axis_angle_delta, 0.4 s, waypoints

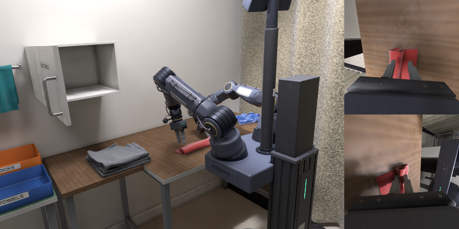R 470 -129 28, -77 -1 -63, -63 -1 77, 12. L 472 111 69, -26 0 -97, 97 2 -26, 35. Base. Camera -707 957 665, 80 -53 -28, -57 -82 -6

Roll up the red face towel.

right position: 0.0 0.0 0.0; rotation: 0.92 -0.33 0.22 0.1; gripper: 1.0
left position: -3.0 -0.1 -0.1; rotation: 0.01 -1.00 0.00 16.4
base: 0.0 0.0 0.0
